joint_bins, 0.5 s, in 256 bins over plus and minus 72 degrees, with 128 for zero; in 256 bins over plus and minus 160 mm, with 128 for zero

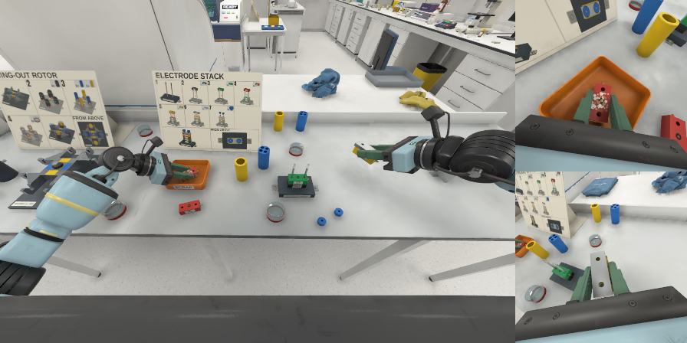R joints 110 80 -93 121 -110 32 20, 536 -308 173, 70 42 -57, 51 -86 0, 29. L joints 56 44 -30 88 -96 64 -46, 584 255 24, 36 -64 -68, -87 -49 0, 29. Torso joints 440. Base. Head 0 49. Camera 173 0 500, 66 0 -75, 0 -100 0

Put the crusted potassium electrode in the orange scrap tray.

128 128 128 128 128 128 128 0 127 128 128 128 128 128 128 101 128 128 128 128 128 128
